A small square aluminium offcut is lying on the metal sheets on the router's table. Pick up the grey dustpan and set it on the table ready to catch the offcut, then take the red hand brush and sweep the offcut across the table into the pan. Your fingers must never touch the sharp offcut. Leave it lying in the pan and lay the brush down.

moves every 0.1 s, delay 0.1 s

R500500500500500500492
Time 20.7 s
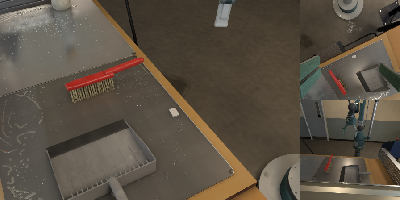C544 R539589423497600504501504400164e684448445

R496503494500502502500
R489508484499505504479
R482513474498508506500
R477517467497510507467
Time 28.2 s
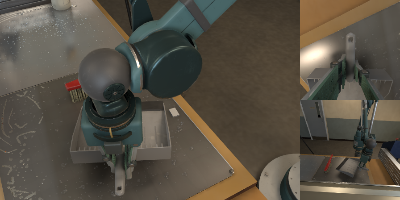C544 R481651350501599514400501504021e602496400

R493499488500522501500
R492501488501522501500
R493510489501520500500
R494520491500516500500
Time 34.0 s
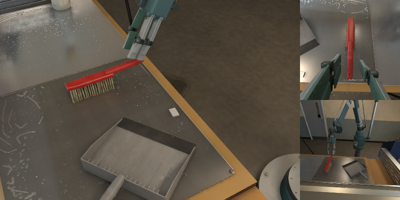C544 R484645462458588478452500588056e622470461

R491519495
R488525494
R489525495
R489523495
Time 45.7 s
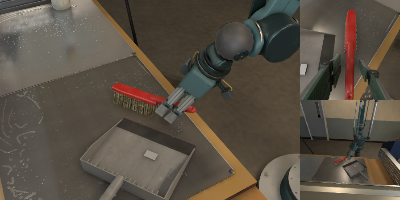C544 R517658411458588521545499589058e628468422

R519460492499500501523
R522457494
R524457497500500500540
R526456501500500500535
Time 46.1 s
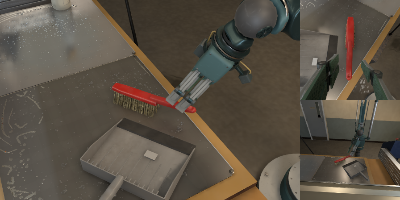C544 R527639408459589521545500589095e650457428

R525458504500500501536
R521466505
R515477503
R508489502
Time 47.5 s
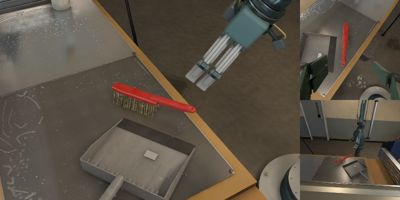C544 R537623410458588521545500589131e671450436

done
